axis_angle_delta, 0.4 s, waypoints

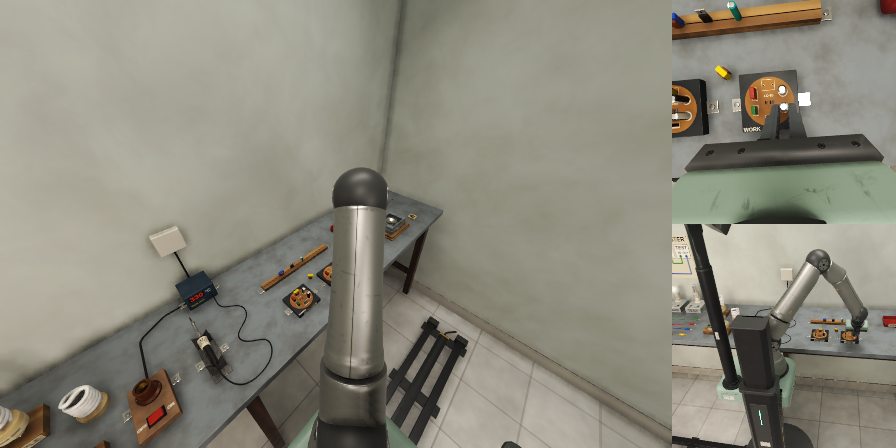R 411 -394 852, 50 0 -87, 0 -100 0, 12. Base. Camera -8 86 1522, 55 -59 -58, -73 -68 0

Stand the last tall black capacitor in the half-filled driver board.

position: 0.0 0.1 -0.8; gripper: 0.0
base: 0.0 0.0 0.0
